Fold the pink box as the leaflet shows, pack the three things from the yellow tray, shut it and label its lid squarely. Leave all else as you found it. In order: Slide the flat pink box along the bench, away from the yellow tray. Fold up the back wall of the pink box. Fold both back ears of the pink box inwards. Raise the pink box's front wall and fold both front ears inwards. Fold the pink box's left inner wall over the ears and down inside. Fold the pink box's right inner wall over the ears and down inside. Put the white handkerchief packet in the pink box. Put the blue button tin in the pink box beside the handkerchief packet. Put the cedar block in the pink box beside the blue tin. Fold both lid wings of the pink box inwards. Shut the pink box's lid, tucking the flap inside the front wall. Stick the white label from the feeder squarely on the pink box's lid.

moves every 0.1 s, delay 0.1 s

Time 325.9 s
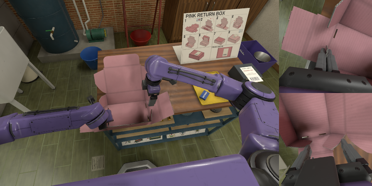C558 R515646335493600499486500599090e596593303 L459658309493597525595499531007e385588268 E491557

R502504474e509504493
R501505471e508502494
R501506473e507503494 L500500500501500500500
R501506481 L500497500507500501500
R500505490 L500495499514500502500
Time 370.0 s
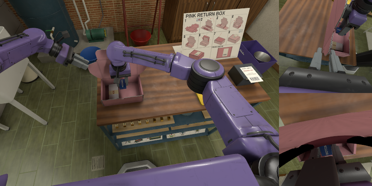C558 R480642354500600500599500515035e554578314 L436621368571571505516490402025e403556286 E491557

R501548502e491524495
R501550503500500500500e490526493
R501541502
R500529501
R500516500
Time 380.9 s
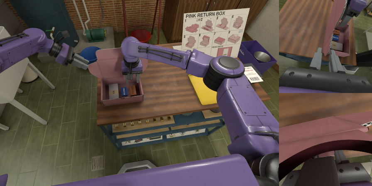C558 R494637356496600500599504510044e569575315 L436621368571571505516490402025e403556286 E491557

R548470508485537517500e557497485
R550471516483537515500
R547474522481537513500
R541478525480536512500
R533483528479536512500e515499493
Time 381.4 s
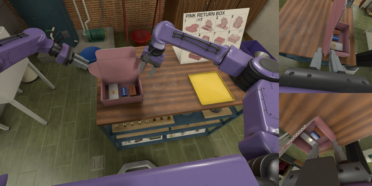C558 R512625359469595490587524457044e591573309 L436621368571571505516490402025e403556286 E491557

R524487529479535512500e507502496
R514492529479535512500e500507499
R504496528479535512500
R494501526478534513500
R484507525477534514500
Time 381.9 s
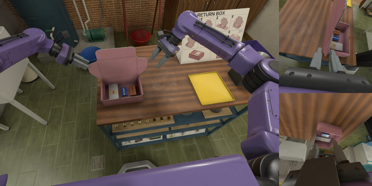C558 R521619370449584484554517417044e594573307 L436621368571571505517490402025e403556286 E491557

R482507521481528512500
R487506513
R494502505496507503500
hold
hold
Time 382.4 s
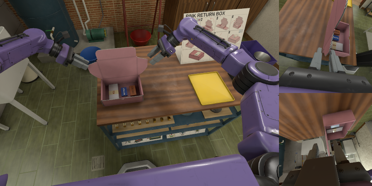C558 R516621378430571487516498401044e590577309 L436622368571571505517490402025e403556286 E491557

hold
hold
R500500500500500500482 L503508495505500500500
R497503499 L508517490509500501500
R482518495500501500500 L516525490509500501500
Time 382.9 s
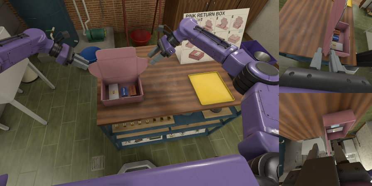C558 R516621378430571488515498401037e590577309 L436622368571571505516491402025e403556286 E491557

R467533491501502500500e490517502 L522526495
R464536490501502500500 L522523501
R474527494 L517518503
R487513498 L511510502
L505504500
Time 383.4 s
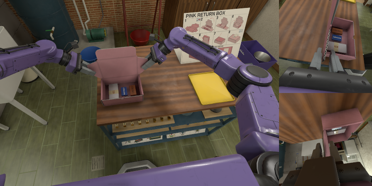C558 R507630376430571489514499401026e587581310 L443631366570571511516499401025e401556285 E491557

hold
hold
hold
hold
hold
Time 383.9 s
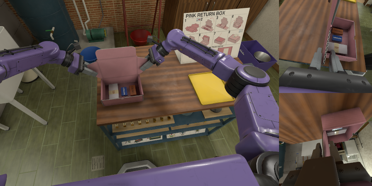C558 R505632376430571490513499401026e586581310 L445632366570571511517499401025e402556285 E491557

R501500499
hold
L499499500
hold
hold
hold
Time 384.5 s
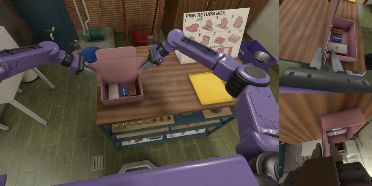C558 R505632375430571490513499401026e587581310 L445632366570571511516499401025e402556285 E491557

R500499500500500500474 L500500500500500500476
hold
hold
hold
hold
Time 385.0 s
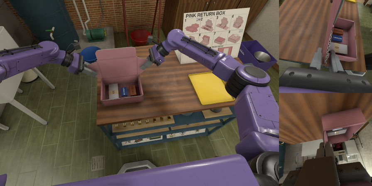C558 R505632375430571490513499401007e587581310 L445632366570571511517499401011e402556285 E491557

hold
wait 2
Re501494500
R500500499e501486501
Re499476504
Re497472504
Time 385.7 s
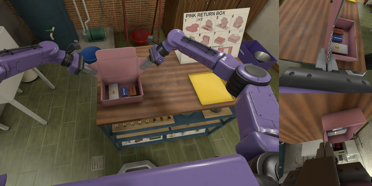C558 R505632375430571490513499401007e587580310 L445632366570571511517499401007e402556285 E491557

Re494472505
Re492471505
Re490471504 Le500500500
Re487472504
Re485472503
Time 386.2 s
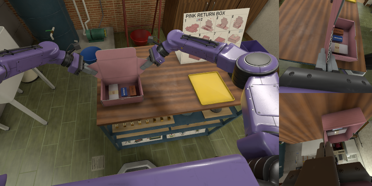C558 R505633375429570490513499401007e584569312 L445633366570571511516499401007e402556285 E491557

Re482471502
Re480473502
Re479475501
Re478478501
hold
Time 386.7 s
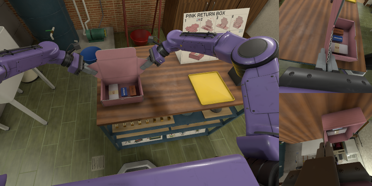C558 R505632375429570490513499401007e578558313 L445632366570570511517499401007e402556285 E491557

hold
hold
hold
R500501498500512498500 L502499498500489501500
R500501496500524497500 L502499496500477501500
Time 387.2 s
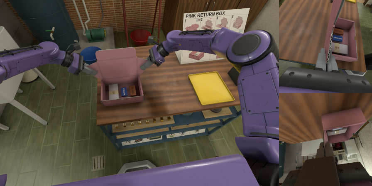C558 R505633375429570490513499401007e574555313 L445633366570570511517499401007e402557285 E491557

R499500493500533497500 L503499493500467501500
R499500492500536497500 L504499491500465501500
R498500492500536498500 L505499493500464500500
R497501493500536499500 L506500494500464500500
R496501493500535499500 L506500495500464500500
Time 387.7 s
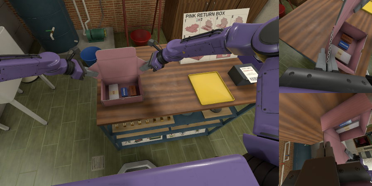C558 R505633373434571522467499406007e580543308 L446632364558571541559499419007e396545277 E491557

R496501493500535499500 L507500494500464500500
R495500493499535499500 L507500495499464500500
R494501493499535499500 L508500496499465500500e527478507
R493501494500535500500 L507500497500465500500
R493501494502535500500 L508501497502465500500
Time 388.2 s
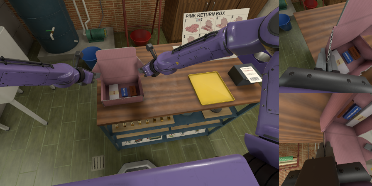C558 R504633371454572552425499434007e577534305 L448633362529571564591499459007e400535276 E491557

R494501493505534501500 L508501496505465500500
R494502492508533502500e464503505 L508502494508466500500e534500518
R494503491511532504500e461508505 L508503493511468500500
R494504491514529505500e456510505 L507504492515471500500
R497507489521520506500e455516505 L505507490522480501500
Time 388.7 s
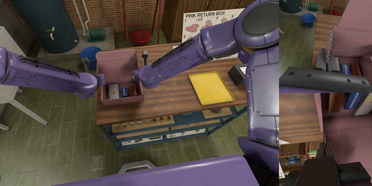C558 R501633368484565574403501478007e563533306 L451633360494564576600501508007e414531282 E491557

R500510488528510506500e451521504 L504509488529490503500
R502513487534503506500e443529501 L503512487534497505500
R502513487534499505500e445538501 L502513486533501506500
R502510490526493501500e463532501 L501510490525507507500
R502506494516488496500e483518501 L499506494514512509500
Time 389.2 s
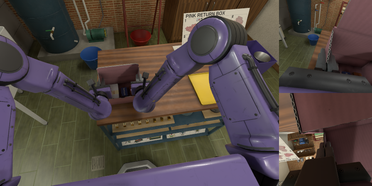C558 R501637364489534594401498489007e543543308 L452636356482532593598498520007e432542292 E491557

R502502497508489495500 L499502497505511508500
hold
R500500498501498499500
hold
hold
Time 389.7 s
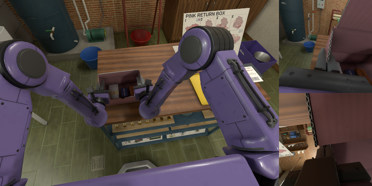C558 R502638362480520596403504478007e539547308 L452638354491519598600505508007e440546294 E491557

L500500500500500500540
L500500500500500500540
R500500500 L500500500500500500536
hold
L500499497
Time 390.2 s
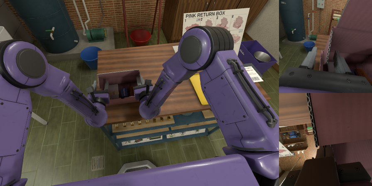C558 R502638362479521596403505478007e539547308 L452638354491519598600505508050e440546294 E491557

L502496480
L504492460
L506489445
L503488443499499501500e509488495
L493491458489493502500e478480491
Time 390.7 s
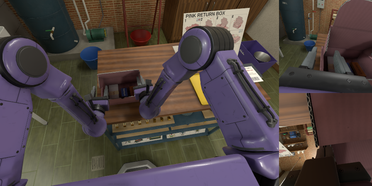C558 R502638362479521596403505478007e539547308 L453636342491520598600505508050e442543293 E491557

L482493477478489503500
L478487494470495504500
L482478502468508503500
L492469505473523501500
L501464507480532499500
